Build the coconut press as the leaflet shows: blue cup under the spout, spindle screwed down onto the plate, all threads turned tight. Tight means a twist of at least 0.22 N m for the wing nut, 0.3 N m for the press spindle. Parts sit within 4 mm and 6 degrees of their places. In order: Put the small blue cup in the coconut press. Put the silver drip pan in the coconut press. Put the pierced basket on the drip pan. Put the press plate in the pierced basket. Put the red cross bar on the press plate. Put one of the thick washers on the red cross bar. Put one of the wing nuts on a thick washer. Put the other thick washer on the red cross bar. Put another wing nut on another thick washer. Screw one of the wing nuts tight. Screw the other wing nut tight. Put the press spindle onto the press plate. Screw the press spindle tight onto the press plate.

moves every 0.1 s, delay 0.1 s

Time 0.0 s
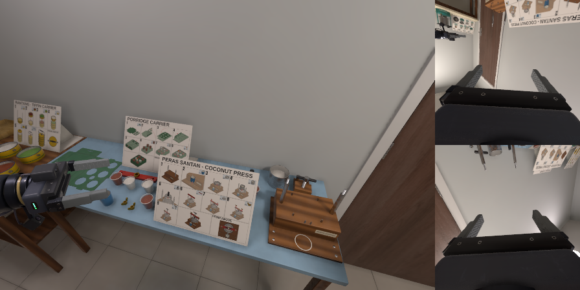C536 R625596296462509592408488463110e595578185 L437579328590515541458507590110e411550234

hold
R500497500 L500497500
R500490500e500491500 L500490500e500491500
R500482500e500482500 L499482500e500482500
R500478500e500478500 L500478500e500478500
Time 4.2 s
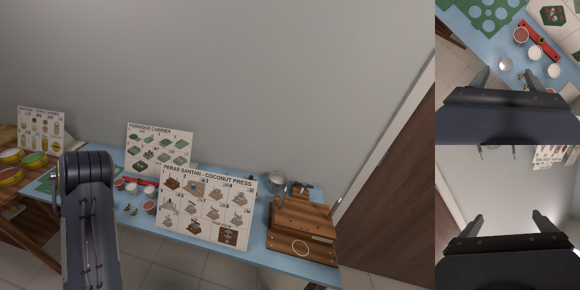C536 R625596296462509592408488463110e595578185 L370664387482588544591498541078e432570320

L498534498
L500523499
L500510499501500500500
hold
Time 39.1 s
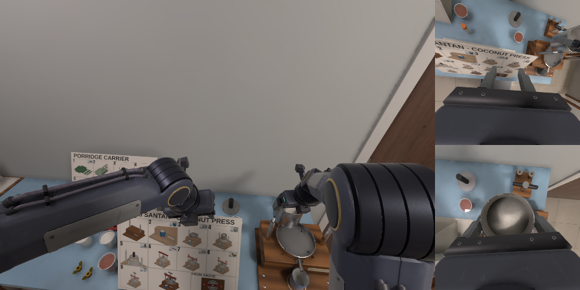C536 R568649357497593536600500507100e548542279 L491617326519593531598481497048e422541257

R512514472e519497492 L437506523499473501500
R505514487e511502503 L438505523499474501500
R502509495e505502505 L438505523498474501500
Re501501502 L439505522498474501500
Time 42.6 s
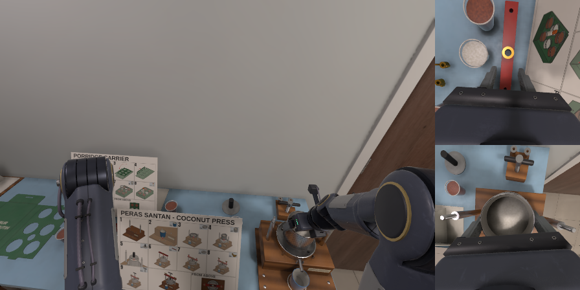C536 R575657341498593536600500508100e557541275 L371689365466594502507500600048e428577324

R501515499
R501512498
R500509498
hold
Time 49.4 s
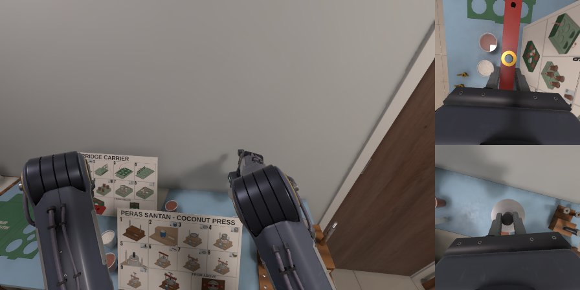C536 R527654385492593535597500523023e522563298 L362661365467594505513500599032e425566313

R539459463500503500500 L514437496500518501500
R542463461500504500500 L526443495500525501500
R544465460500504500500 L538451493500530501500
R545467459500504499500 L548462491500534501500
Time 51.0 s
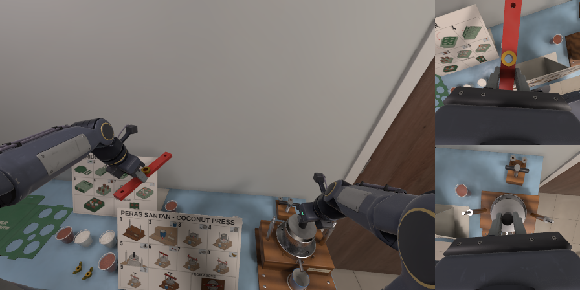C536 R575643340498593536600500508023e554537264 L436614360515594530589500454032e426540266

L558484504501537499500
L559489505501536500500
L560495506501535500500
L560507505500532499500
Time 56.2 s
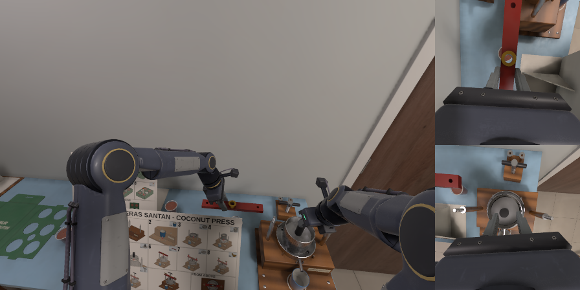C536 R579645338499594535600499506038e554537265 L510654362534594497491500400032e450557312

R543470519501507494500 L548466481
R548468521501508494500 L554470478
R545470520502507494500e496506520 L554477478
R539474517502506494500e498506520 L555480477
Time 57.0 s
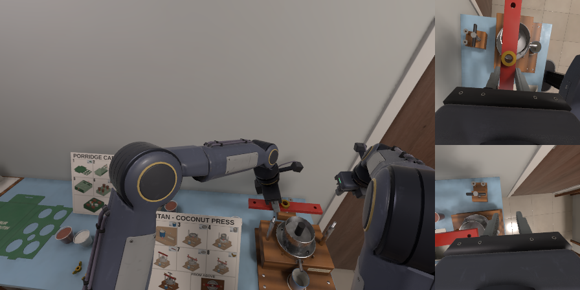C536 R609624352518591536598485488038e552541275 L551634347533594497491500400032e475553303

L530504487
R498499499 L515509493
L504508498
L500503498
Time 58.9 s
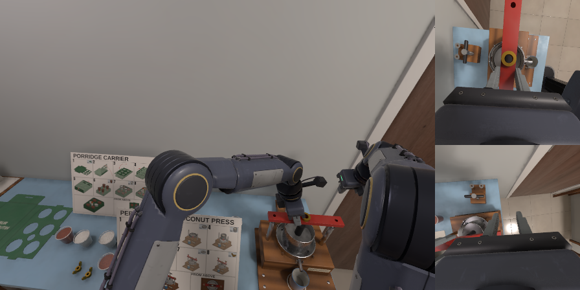C536 R611623353520591537598484487038e552541276 L568643340535594497490500400032e485558304

L498510499
hold
L499499499
hold
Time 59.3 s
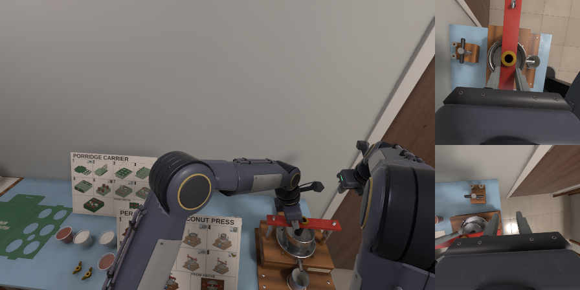C536 R611623353520591537598484487038e552541276 L568648340535594497490500400032e486560305

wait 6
L500500499500500500512
hold
hold
hold
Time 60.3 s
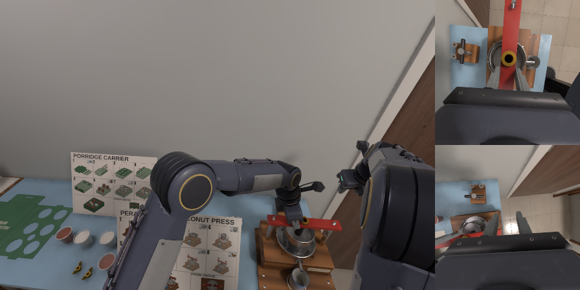C536 R611623353520591537598484487038e552541276 L568648340535594497490500400032e486560305

hold
hold
R496503502 L496494499
R492510507500500501500 L493486499
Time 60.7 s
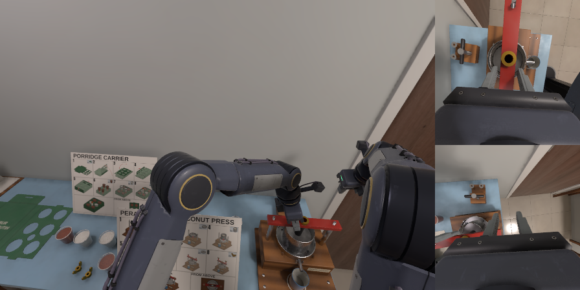C536 R611623353520591537598484487038e552541276 L568648340535594497490500400044e486560305

R487521515500500502500 L490480500500499500500
R481532523499499503500 L488479500500498501500
R476541530499499503500 L480481498500493501500
R473545534500499503500 L468482495500485502500
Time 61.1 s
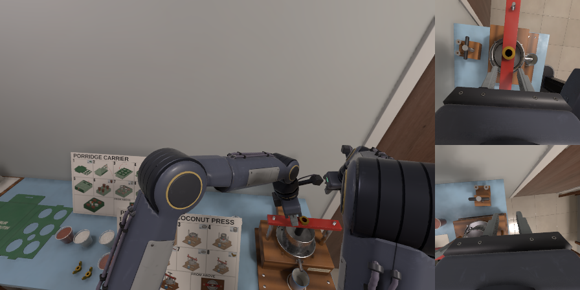C536 R605634361516592536598487488038e552544283 L564640340534594497493500400044e482557303

R470548535500499504500e494528542 L454481493500476502490
R470548535500499505500 L443480491500469502500
R471548536500499504500 L437481491501466501500
R471549536500499504500 L435481490501465500500
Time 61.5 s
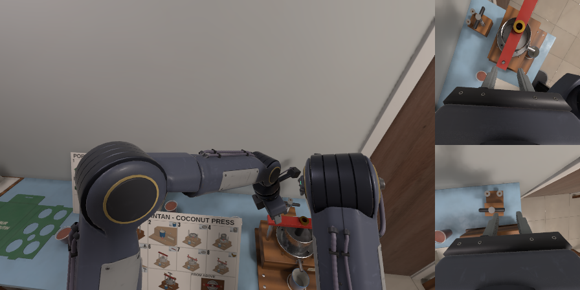C536 R593656377510593535599493489038e550556301 L543632337531595510531500405037e470545291

R472547535500499504500 L437482490501466498500
R475543532500499504500 L442484491502469497500
R480533525500499503500 L455488493502475498500
R486523518500500502500e496526515 L468491495501482499500
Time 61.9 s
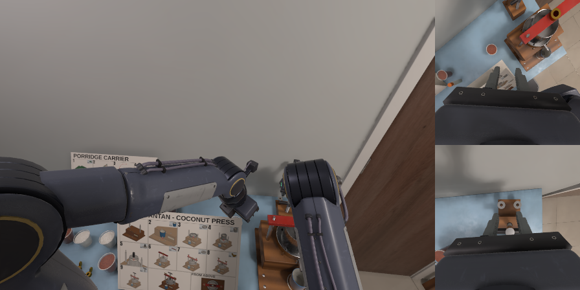C536 R583676392505594534599498490038e549572315 L518625334526593526571500430034e452537273

R492511510501500501500e496515508 L483495497501490499500
L493497498
R500499500
hold
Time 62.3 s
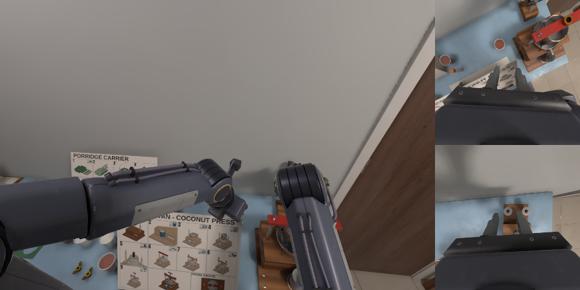C536 R580680395504594534599500490038e548579319 L512623333524592531580499440034e445536267

hold
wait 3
R501499500
hold
R500499499
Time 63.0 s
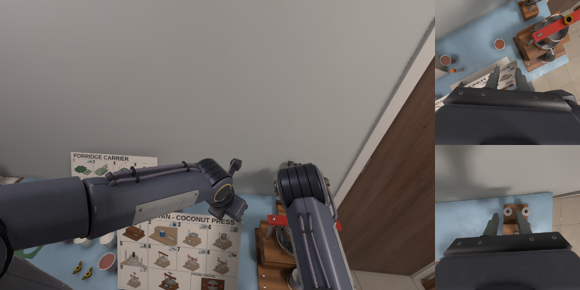C536 R580680396504594534600500490038e548579319 L512623333523592531580500440034e445536267

hold
R499500499
R500505501
R500511503
R500514505
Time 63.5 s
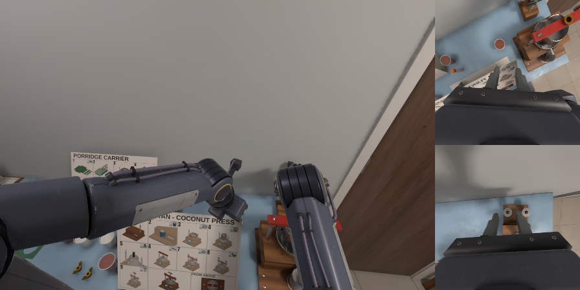C536 R580682396504594534600500490038e548580320 L512623333523592531580500440034e445536267

R500516505
R500514504
R500510502
R500504501
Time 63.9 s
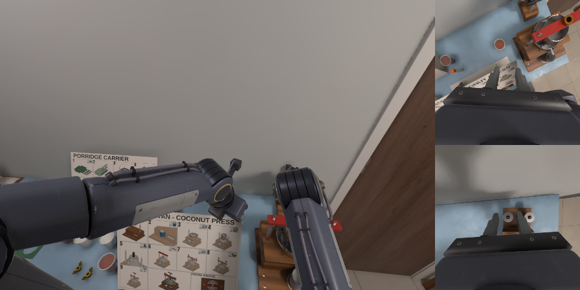C536 R580688398503594534600500490038e549585322 L512623333523592531580500440034e445536267

R500501500
hold
R500499499500500500477
hold
hold
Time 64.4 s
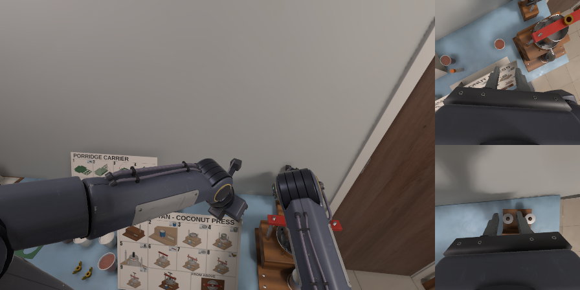C536 R580689399504594534600500490038e549587323 L512623333523592531580500440034e445536267

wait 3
R500499499500500500491
hold
hold
R500490499
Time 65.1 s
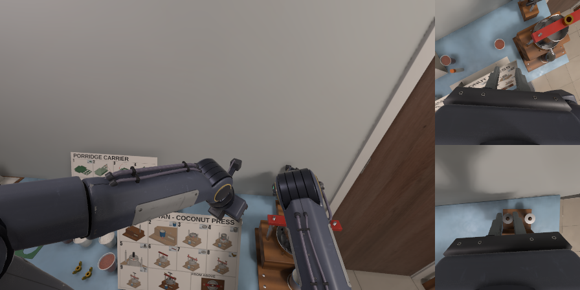C536 R580689399503594534600500490023e549587323 L512623333523592531580500440034e445536267

R500479499
R499471498
R497468495500499500500
R492464486500498500500e490473485
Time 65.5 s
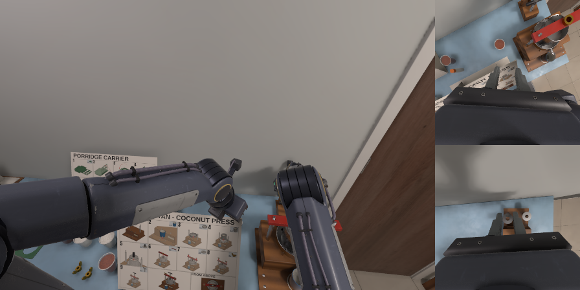C536 R580680398503594534600500490023e549582321 L512623333523592531580500440034e445536267

R487462474500498500500
R480460464500497500500
R477459457499496500500
R475459453499496500500
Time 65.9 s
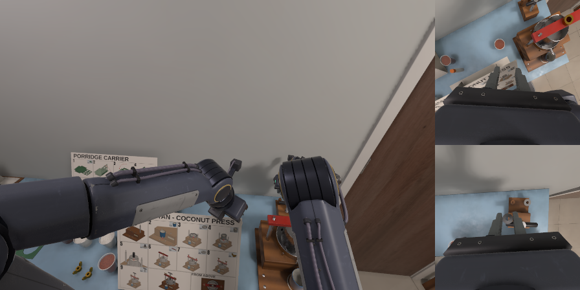C536 R573664386502594535600500494023e544567310 L512623333523592530580500440034e445536267

R475461452499496500500e486462452
R474462452499496500500e486466449
R474463451499496500500e489469445
R474464450500495500500e492473441
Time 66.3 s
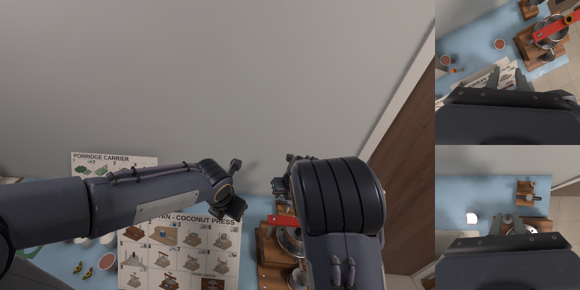C536 R562647366500594535600500500023e539549289 L512623333523592530580500440034e445536267

R475469452500496500500
R477477458499496500500
R482487466499497500500
R489499478
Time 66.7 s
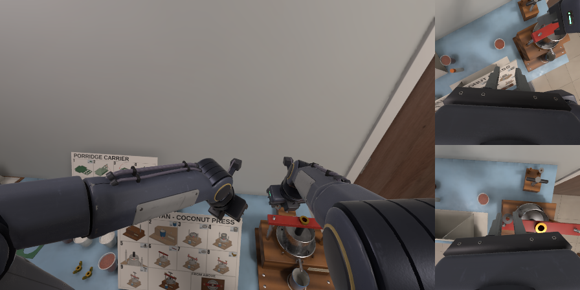C536 R553636349497594535600500506023e537539265 L512623333523592530580500440034e445536268

R494508489500499499500
R498507496
hold
hold
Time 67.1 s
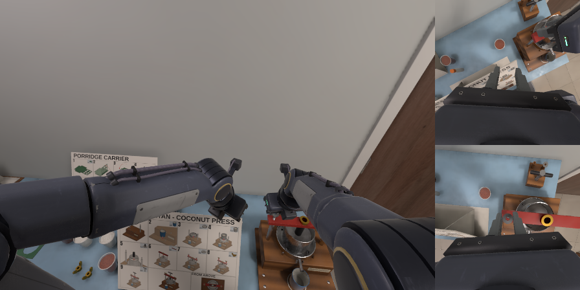C536 R550637343498594534600500508023e537538260 L512623333523592530580500440034e445536267

R500504499
R500509500500500501500
R500511500
R501511499
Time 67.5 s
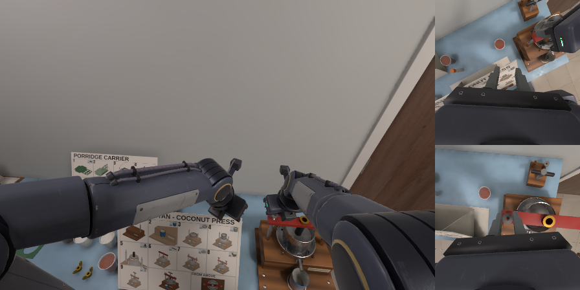C536 R550639344497594534600500508023e537538262 L512623333523592531580500440034e445536268

R500510498
R499509498
R500505499
hold
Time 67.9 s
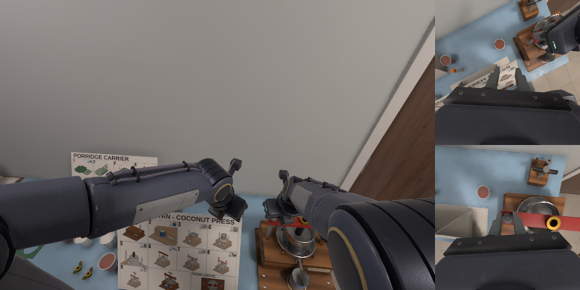C536 R550644343497594534600501508023e538539265 L512623333523592531580500440034e445536267

R500499499 L500500499
hold
R500499499500500500511
hold
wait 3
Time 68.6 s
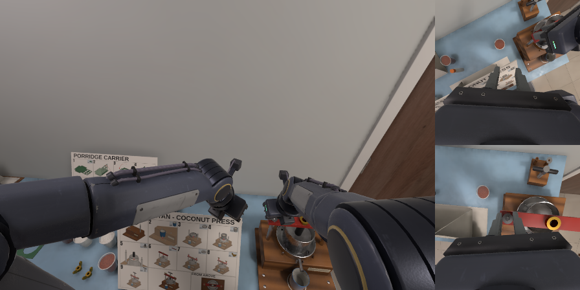C536 R550645343497594534600501508026e538539265 L512623333523592531580500440034e445536268

hold
R500498498
R500490496
R500480493500500500504
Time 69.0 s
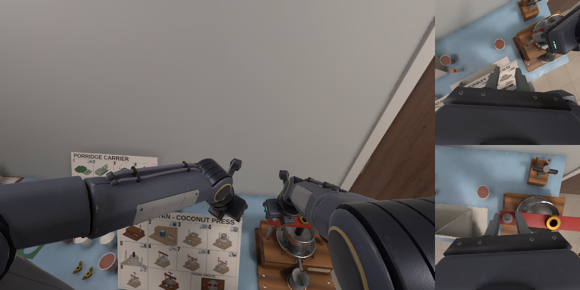C536 R550644343497594534600501508034e538539265 L512623333523592530580500440034e445536267

R502468492e497496475
R506461493500502500500e497496474
R519466496499506499500
R536476497498510499500
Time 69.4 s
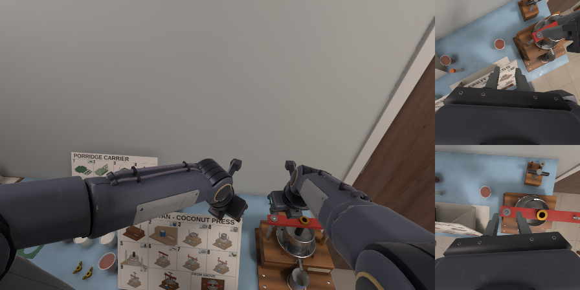C536 R552630341497594534600501506038e538537255 L512623333523592531580500440034e445536268

R552491497498514500500
R563502496498517500500
R565511496498518499500 L500499499
R566516496498518499500e512505531
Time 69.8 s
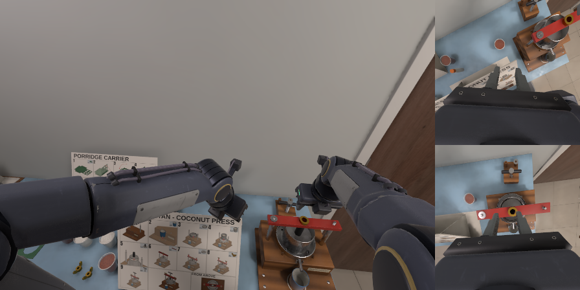C536 R572627340503595532599501487038e542537257 L512623333523592531580500440034e445536268

R564518496499518499500e514507534
R564519496500518498500e518508535
R563518496500518498500e521510535
R563518496500518498500e523513536
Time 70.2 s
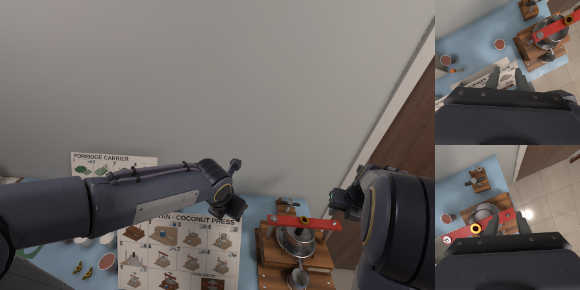C536 R604636338514595527591498458038e549539271 L512623333523592531580500440034e445536267

R563518496501517498500e525516535
R563519496502517498500e528519535
R563519496502517497500
R563518496502518497500
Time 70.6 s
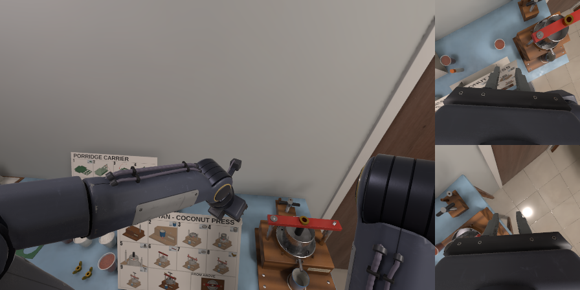C536 R632645337523595522576497436038e560546287 L512623333523592531580500440034e445536267

R563518497503518497500
R563518497503517497500
R563519497504517497500e535536526
R563519497504517496500
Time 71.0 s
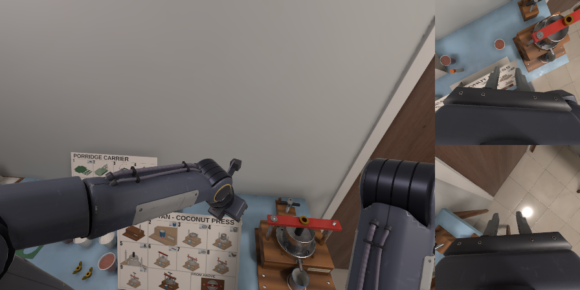C536 R660653335532593518557497418038e575558299 L512623333523592531580500440034e445536267

R557517498504516496500
R548514498504513497500
R536510499503510498500
R522506500502506498500
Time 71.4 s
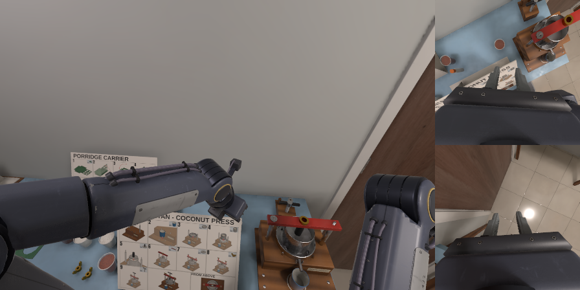C536 R681660334539591515539499408038e589574307 L512623333523592531580500440034e444536267

R509502501502503498500
R502499500
R499498500
hold
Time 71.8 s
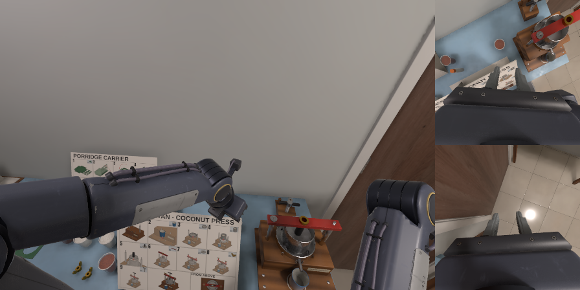C536 R688662334541590514533500406038e593578307 L512623333523592531580500440034e444536267

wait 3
R498498500
hold
hold
R499499499
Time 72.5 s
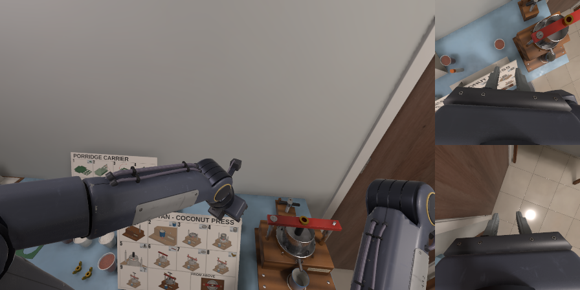C536 R687662334541590515533500406038e593578308 L512623333523592531580500440034e444536267

hold
B500502504
B499510515
B497520530
B495530545
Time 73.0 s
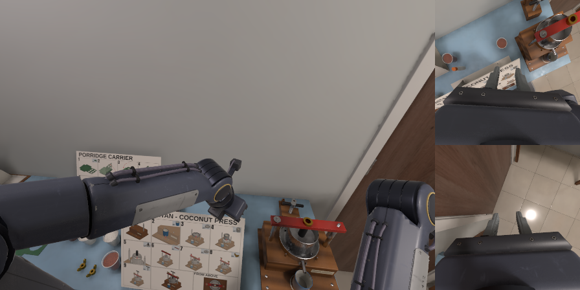C536 R687662334541590515533500406038e592578308 L511623333523592531580500440034e443536267

B493537557
B491543566
B491545570
B491544570
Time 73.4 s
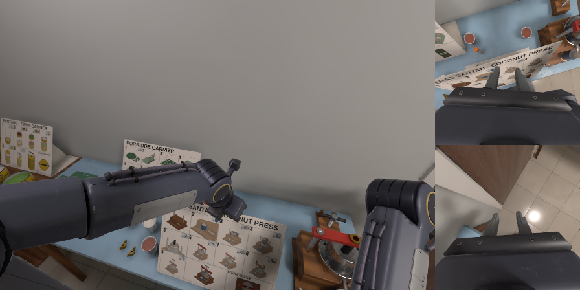C536 R687662334541590515533500406038e597578305 L511623333523592530580500440034e447536269

B492540564
B493536557
B495529545
B497519529
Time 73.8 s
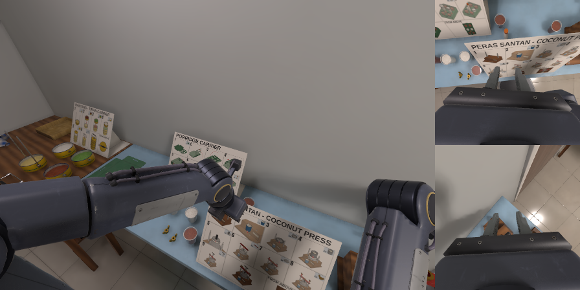C536 R688661334541590514533500406038e597578306 L512623333523592530580500440034e447536268

B499509513
hold
hold
hold
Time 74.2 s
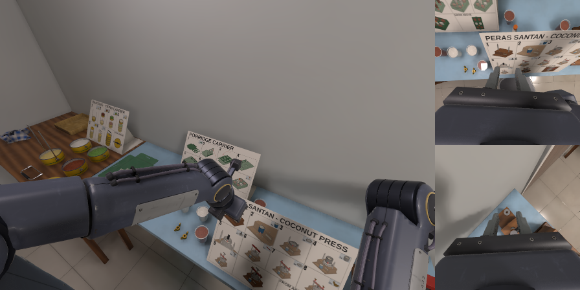C536 R688662334541590514533500406038e593578308 L512623333523592530580500440034e444536267

hold
R498508500 L492506502
R498519500 L485515506500499501500
R498532501 L476527512500498502500
